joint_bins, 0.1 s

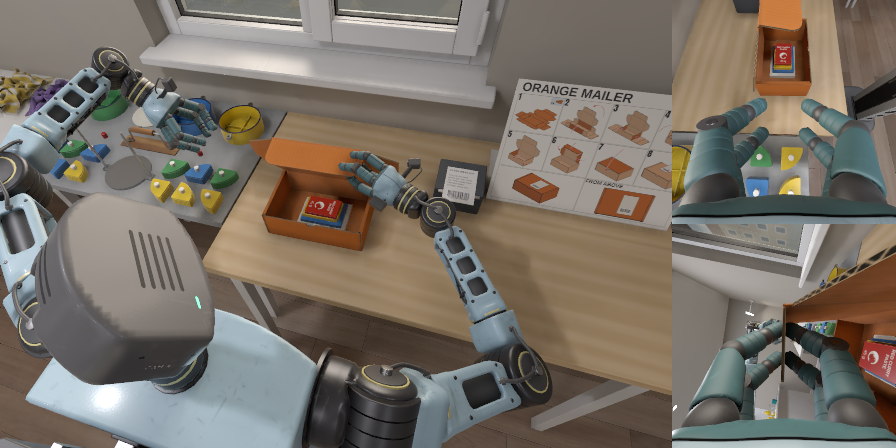R joints 36 48 -39 104 -42 30 -85, 552 -69 222, 41 91 9, 20 0 -98, 0, tips 19 -6 130, 19 6 131, -19 5 130, -19 -7 131. L joints 115 54 -113 63 -32 89 -172, 546 283 241, 0 -71 -71, -100 0 0, 35, tips 18 25 131, 19 -25 131, -19 -26 131, -19 26 131. Torso joints 612. Base. Camera -9 -245 821, 54 22 -81, 28 -96 -7

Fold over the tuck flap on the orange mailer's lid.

149 132 111 125 123 130 163 1 128 128 128 128 128 128 128 128 128 128 128 128 128 128 128 128 128 128 128 80 128 128 128 128 128 128 128 128 128 128 128 128 128 128 128 128
